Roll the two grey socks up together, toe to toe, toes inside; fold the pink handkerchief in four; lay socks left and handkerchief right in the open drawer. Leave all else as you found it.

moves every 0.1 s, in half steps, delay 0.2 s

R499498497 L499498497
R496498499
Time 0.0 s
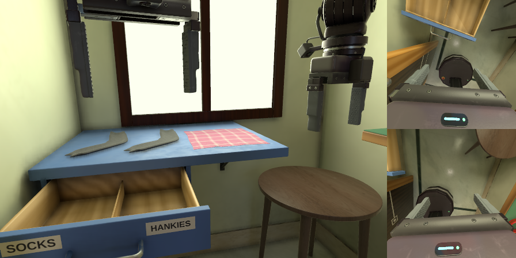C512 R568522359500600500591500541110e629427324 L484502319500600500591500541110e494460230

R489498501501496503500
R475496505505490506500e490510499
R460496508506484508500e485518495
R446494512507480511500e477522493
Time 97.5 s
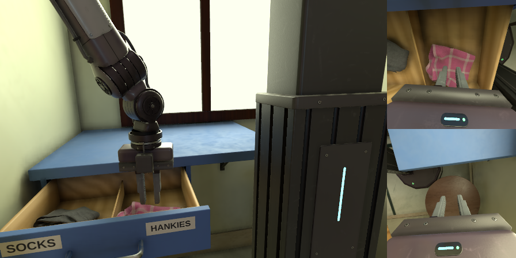C512 R588524466479598497485499599029e653421426 L473563368500600500600500508020e439432337

L493482524500490500500
L498492510500494500500
hold
hold
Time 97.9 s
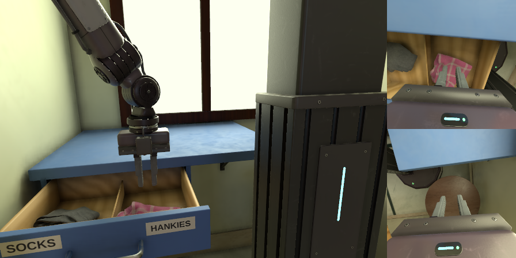C512 R588524466479598497485499599029e653421426 L471558375500600500598500518020e436429337

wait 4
L502500498
hold
hold
hold
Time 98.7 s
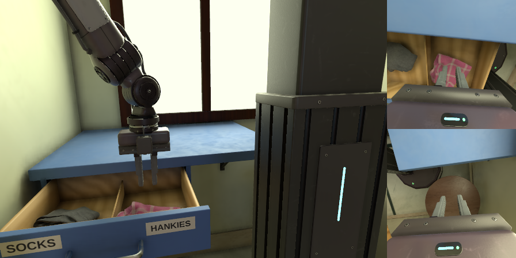C512 R588524466479598497485499599029e653421426 L471558375500600500598500519020e436429337

L504512492500506500500
L509528484500514500500
L515544477500524500500
L518556469500530500500
L515554475502524500500
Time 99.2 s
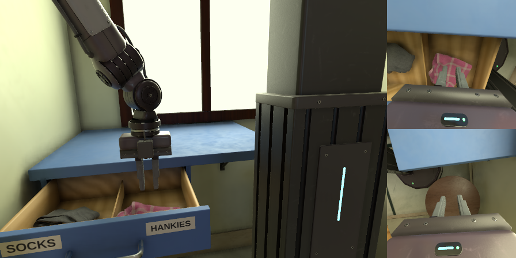C512 R588524466479598497485499599029e653421426 L472561374500600500599500514020e437431337

L509546484502514500500
L504536494500506500500
L502528498
L500516506
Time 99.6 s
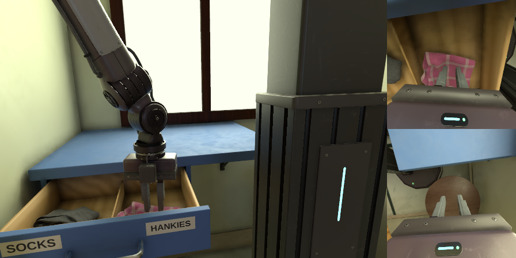C512 R588524466479598497485499599029e653421426 L475572369500600501600500497020e443438340

L497504514
L495506522500498500500
L493506528
L493504530
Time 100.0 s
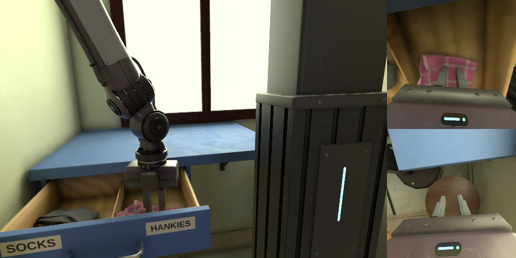C512 R588524466479598497485499599029e653421426 L475575370500600500600500496020e445440341

L493504530502498500500
L495504526
L497502522
L497492512
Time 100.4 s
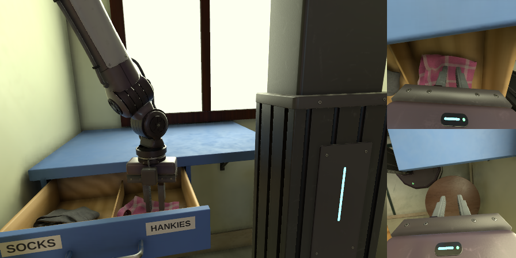C512 R588524466479598497485499599029e653421426 L474576376500600500600500497020e446442343

L502480498
L511464489500498500500
L519454483500498500506
L529454475500496500500e481476483
